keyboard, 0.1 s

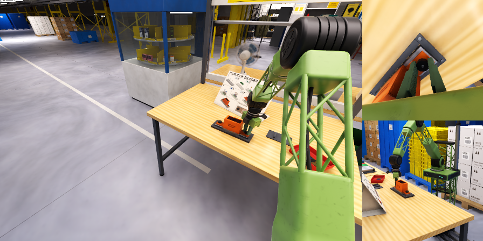R 421 634 749, 0 100 0, 33 0 -94, 25. Base. Camera 666, 0 58 82, 100 0 0

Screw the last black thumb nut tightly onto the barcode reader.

> e9 x25
